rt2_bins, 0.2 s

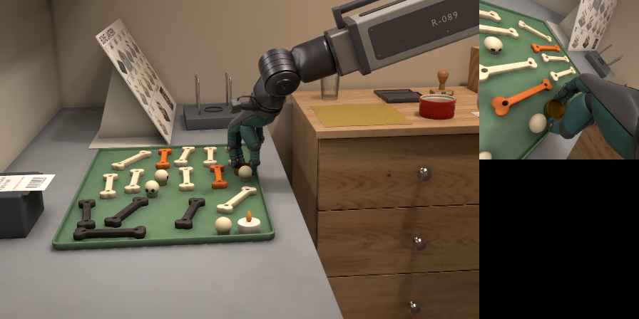R 577 125 22, -3 3 -100, 80 -60 -4, 38, tips 15 20 122, 24 73 123, 6 72 122, -8 29 70, -17 30 61. Base. Camera 110 1231 431, 38 -87 -31, -92 -39 -2

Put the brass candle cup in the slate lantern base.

0 129 128 143 128 128 128 192 128 128 128 128 128 128 128 128 128 128 128 127 128 128 128 128 128 128
